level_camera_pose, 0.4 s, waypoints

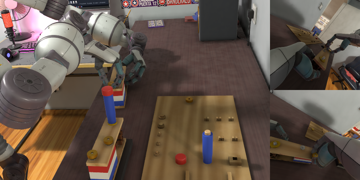R -143 528 1105, -1 100 0, 94 1 -35, 14, tips 19 40 152, 34 72 154, 9 76 155. L -114 590 1266, -68 38 -63, -68 -1 73, 38, tips 21 -28 153, 29 -85 155, 5 -88 155. Base. Camera 634, -4 46 89, 100 10 0
R464632526499600500594501465014t500500500i500500500m500500500 L471648566432538437432499573038t500500500i500500500m500500500 B500500500

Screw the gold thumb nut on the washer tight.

R464632526499600500581501441000t507516495i498493498m500490495 L471648566432539438432499573023t501489498i500506499m500504499 B500499500
